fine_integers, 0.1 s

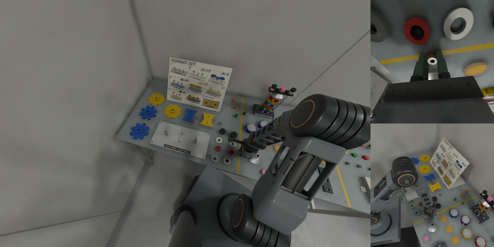R 382 46 867, 0 0 -100, 96 28 0, 21. Base. Camera -3 204 1600, 43 28 -86, 55 -84 0
38167,4605,86689,-18861,-25082,57,2128,0,0,0

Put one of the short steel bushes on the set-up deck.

38196,4625,86679,-18862,-25081,57,831,1,0,0
